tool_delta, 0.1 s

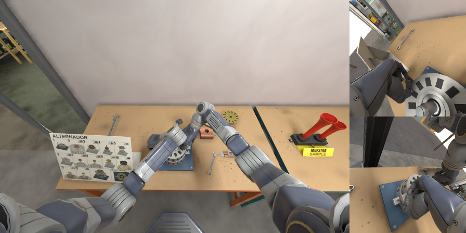R 71 694 365, 0 100 -1, -76 0 -65, 0, tips 17 36 106, 18 58 108, 6 43 74, -10 40 65, -21 39 59. L -92 694 364, 0 100 0, 91 0 -41, 0, tips 18 -35 107, 19 -57 109, 6 -43 74, -10 -40 66, -22 -39 60. Base. Head 0 50. Camera 811, 0 77 64, 100 0 0

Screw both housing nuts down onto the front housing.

R499500501501499504502t500497500i500499500m500500500r500500499l501500499 L500499501500500504501t500502499i500501499m500500500r500500500l501500500 B500500500
